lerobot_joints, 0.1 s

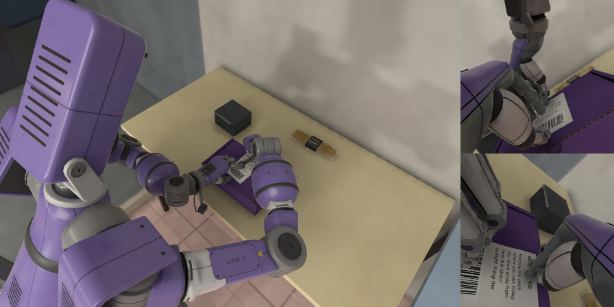R joints 90 27 -70 86 68 -53 -17, 582 5 93, 17 0 -99, 39 92 7, 0, tips 12 49 121, 22 44 123, 3 54 126, -12 51 122. L joints 64 24 -80 124 -30 -95 78, 472 1 106, 58 1 -82, -82 -3 -58, 19, tips 15 -30 125, 21 -63 125, 5 -63 125, -12 -64 121. Torso joints 426. Base. Camera 102 -414 893, 42 47 -77, 73 -68 -2
{"right_j1.pos": 89.6, "right_j2.pos": 27.4, "right_j3.pos": -69.9, "right_j4.pos": 85.8, "right_j5.pos": 68.4, "right_j6.pos": -52.9, "right_j7.pos": -17.3, "right_grip.pos": 0, "right_thumb_x.pos": 11.9, "right_thumb_y.pos": 49.4, "right_thumb_z.pos": 121.3, "right_index_x.pos": 22.4, "right_index_y.pos": 44.0, "right_index_z.pos": 123.5, "right_middle_x.pos": 2.9, "right_middle_y.pos": 53.8, "right_middle_z.pos": 126.0, "right_ring_x.pos": -12.3, "right_ring_y.pos": 51.0, "right_ring_z.pos": 121.5, "left_j1.pos": 64.3, "left_j2.pos": 24.4, "left_j3.pos": -79.6, "left_j4.pos": 124.2, "left_j5.pos": -29.9, "left_j6.pos": -95.0, "left_j7.pos": 77.8, "left_grip.pos": 19, "left_thumb_x.pos": 14.8, "left_thumb_y.pos": -29.5, "left_thumb_z.pos": 124.8, "left_index_x.pos": 21.2, "left_index_y.pos": -63.4, "left_index_z.pos": 125.5, "left_middle_x.pos": 4.5, "left_middle_y.pos": -63.1, "left_middle_z.pos": 125.3, "left_ring_x.pos": -12.1, "left_ring_y.pos": -63.5, "left_ring_z.pos": 121.5, "t1.pos": 426.2, "forward.pos": 0.0, "left.pos": 0.0, "turn_left.pos": 0.0}

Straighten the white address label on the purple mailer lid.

{"right_j1.pos": 89.1, "right_j2.pos": 27.3, "right_j3.pos": -70.2, "right_j4.pos": 85.4, "right_j5.pos": 68.2, "right_j6.pos": -52.6, "right_j7.pos": -17.6, "right_grip.pos": 0, "right_thumb_x.pos": 11.4, "right_thumb_y.pos": 45.8, "right_thumb_z.pos": 122.4, "right_index_x.pos": 24.6, "right_index_y.pos": 49.0, "right_index_z.pos": 125.5, "right_middle_x.pos": 3.0, "right_middle_y.pos": 54.4, "right_middle_z.pos": 126.3, "right_ring_x.pos": -12.3, "right_ring_y.pos": 51.2, "right_ring_z.pos": 121.6, "left_j1.pos": 64.9, "left_j2.pos": 24.3, "left_j3.pos": -80.6, "left_j4.pos": 124.7, "left_j5.pos": -29.9, "left_j6.pos": -96.2, "left_j7.pos": 78.2, "left_grip.pos": 20, "left_thumb_x.pos": 14.7, "left_thumb_y.pos": -30.0, "left_thumb_z.pos": 124.7, "left_index_x.pos": 21.2, "left_index_y.pos": -63.4, "left_index_z.pos": 125.5, "left_middle_x.pos": 4.6, "left_middle_y.pos": -62.6, "left_middle_z.pos": 125.3, "left_ring_x.pos": -12.1, "left_ring_y.pos": -63.6, "left_ring_z.pos": 121.4, "t1.pos": 425.9, "forward.pos": 0.0, "left.pos": 0.1, "turn_left.pos": 0.0}
